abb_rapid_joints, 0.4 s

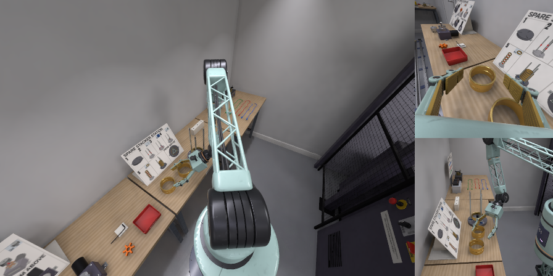R joints 54 73 131 89 56 -27, 496 -165 109, 53 68 -51, 79 -62 0, 125. Torso joints 354. Camera 25 142 987, 39 -60 -70, -84 -54 0
MoveAbsJ [54.0,72.8,130.7,88.9,55.8,-27.4], vmax, fine, tool0;
g_MoveTo 125.3;
Set_torso [353.8];

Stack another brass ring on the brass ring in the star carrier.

MoveAbsJ [49.3,74.8,131.7,95.7,58.8,-31.1], vmax, fine, tool0;
